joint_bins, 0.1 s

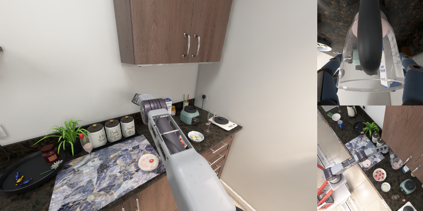R joints 10 71 37 -54 73 8, 989 -334 157, -2 -78 -62, 100 -2 -1, 115, tips 19 -64 149, 18 67 148, -18 72 144, -18 -68 146. Torso joints 514. Base. Camera 231 142 611, 78 -48 -40, -52 -85 0

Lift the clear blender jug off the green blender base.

128 126 128 129 130 126 202 128 128 128 128 128 128 128 128 128 128 128 128 128 128 128 128
